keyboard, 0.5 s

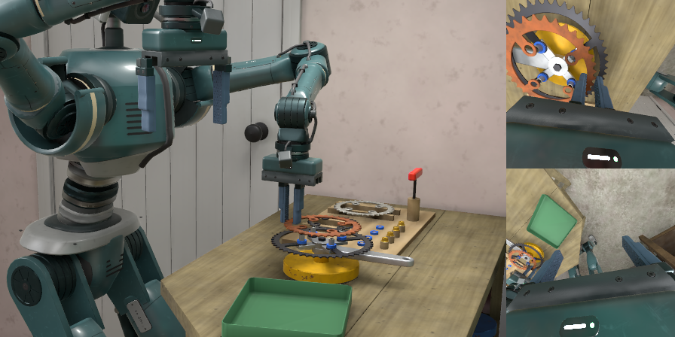R -90 133 996, 0 100 1, -74 0 -67, 110. L 80 383 1410, 0 100 0, -90 0 43, 16. Base. Camera 1339, 0 20 98, 100 -1 0

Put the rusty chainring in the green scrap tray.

L> a19 r10 s84 e10 x16
